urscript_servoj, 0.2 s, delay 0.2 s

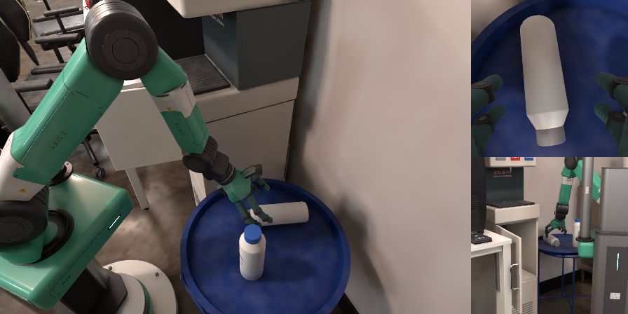R joints -47 42 126 38 -28 76, 473 331 209, 59 20 -78, 35 -94 2, 96, tips 19 -56 146, 18 56 147, -18 58 146, -18 -59 146. Torso joints 510. Camera 593 -138 850, -28 67 -68, 93 37 -2
servoj([-0.8128, 0.7246, 2.2021, 0.6649, -0.4868, 1.3255])
rq_move(61)
set_thumb([0.019, -0.056, 0.146])
set_index([0.018, 0.056, 0.147])
set_middle([-0.018, 0.058, 0.146])
set_ring([-0.018, -0.059, 0.146])
set_torso([0.510])

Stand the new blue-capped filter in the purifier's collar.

servoj([-1.0078, 0.6664, 2.3994, 1.0280, -0.7785, 1.4242])
rq_move(58)
set_thumb([0.019, -0.057, 0.146])
set_index([0.018, 0.057, 0.147])
set_middle([-0.018, 0.057, 0.147])
set_ring([-0.018, -0.057, 0.147])
